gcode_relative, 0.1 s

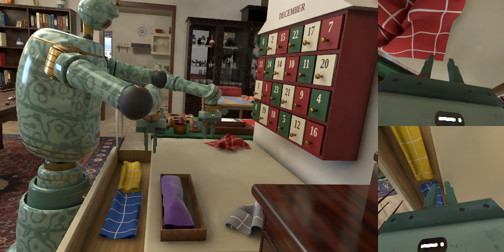R 398 -142 794, 1 -1 -100, 100 1 1, 20. L 676 111 791, -2 -2 -100, -89 -46 2, 34. Base. Camera 413 -1162 1118, 12 97 -21, 99 -11 6

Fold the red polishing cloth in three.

T2 G91 G1 X0.6 Y2.1 Z-7.9 A-0.7 B-0.1 C0.6 S34.3
